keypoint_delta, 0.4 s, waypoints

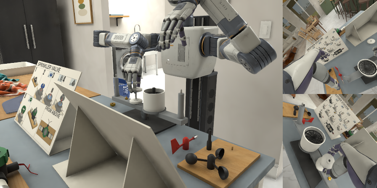R -32 274 997, 0 100 -1, -31 -1 -95, 52, tips 16 14 124, 24 81 126, 6 81 125, -10 43 56, -22 42 51. L 108 70 809, 0 100 0, 74 0 67, 96, tips 15 12 123, 21 -106 124, 4 -106 125, -13 -107 122, -28 -104 102. Camera 417, -1 29 96, 100 3 0

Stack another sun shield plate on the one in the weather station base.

R500521500495501486504501514t501512498i499494499m500493498r500500500l500500500 L500500500
